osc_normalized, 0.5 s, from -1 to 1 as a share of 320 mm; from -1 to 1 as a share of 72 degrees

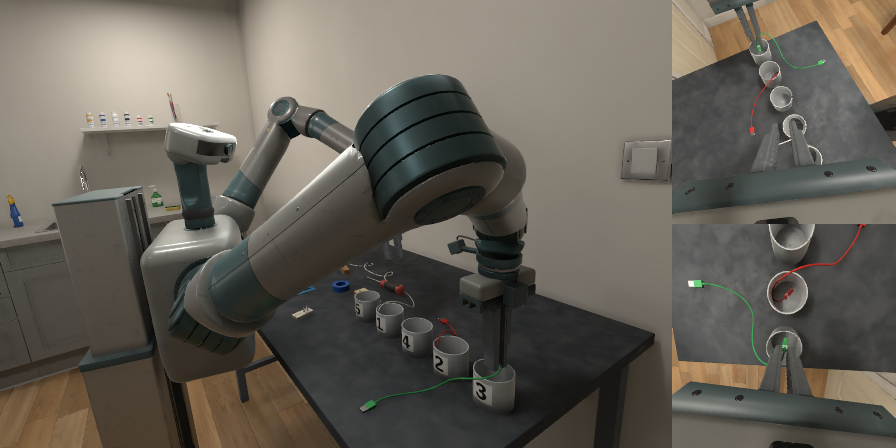R 537 -339 87, 0 0 -100, 99 14 0, 10. L 494 -30 201, -2 -42 -91, -100 5 0, 20. Base. Camera 133 -793 488, 27 94 -23, 95 -29 -8

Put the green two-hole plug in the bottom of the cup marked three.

[0.005, 0.007, -0.077, 0.001, 0.001, 0.513, 1.00, 0.001, 0.001, 0.000, 0.000, 0.000, 0.000, 0.69, 0.000, 0.000, 0.000]
